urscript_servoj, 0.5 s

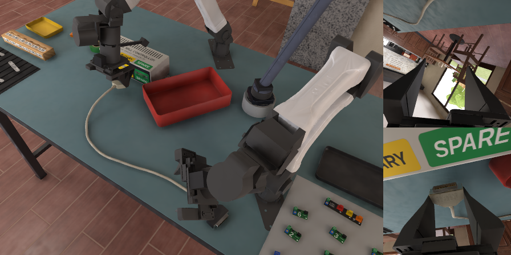R joints 26 30 83 55 85 -22, 433 -120 46, 15 17 -97, -75 66 -1, 54. L joints -35 -42 148 31 49 -11, 289 330 110, 79 -25 -56, 5 94 -34, 75. Camera 322 619 665, -11 -64 -76, -99 14 3
servoj([0.4549, 0.5239, 1.4437, 0.9590, 1.4871, -0.3887]) # right
rq_move(71) # right
servoj([-0.6047, -0.7304, 2.5800, 0.5458, 0.8575, -0.1901]) # left
rq_move(0) # left

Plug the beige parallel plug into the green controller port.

servoj([0.4787, 0.4583, 1.5451, 0.9220, 1.4884, -0.3696]) # right
rq_move(105) # right
